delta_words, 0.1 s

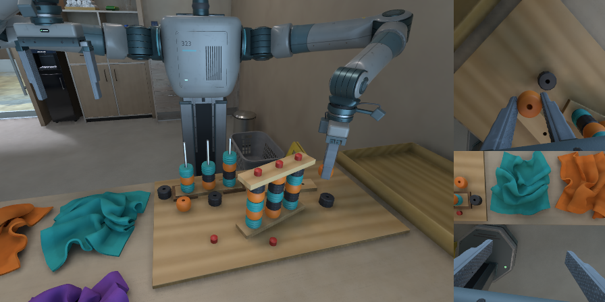R -412 182 628, 0 100 0, -99 0 -11, 128. L 303 394 599, 0 100 -1, -38 -1 -93, 40. Base. Camera 495, 1 48 87, 100 -2 0

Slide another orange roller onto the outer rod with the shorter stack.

R right 0 tipaway 0 L left 68 up 24 away 22 tipaway 1 cw 8 close 10 B500500500
